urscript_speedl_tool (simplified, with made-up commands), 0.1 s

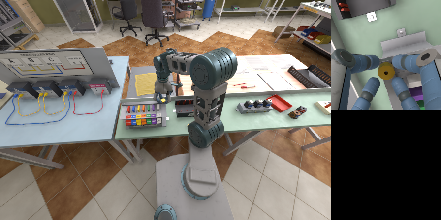R -12 573 510, 0 100 0, -82 0 -57, 34, tips 0 -26 157, 27 0 158, 0 27 158, -27 0 157. Base. Camera 738, 0 81 59, 100 0 0

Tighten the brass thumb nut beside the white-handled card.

speedl(in_tool([0.000, 0.000, 0.000, -0.02, 0.00, -2.02]), a=5)
rq_move(201)
set_thumb([0.000, 0.000, 0.000])
set_index([0.000, 0.000, 0.000])
set_middle([0.000, 0.000, 0.000])
set_ring([0.000, 0.000, 0.000])
set_base([0.000, 0.000, 0.00])
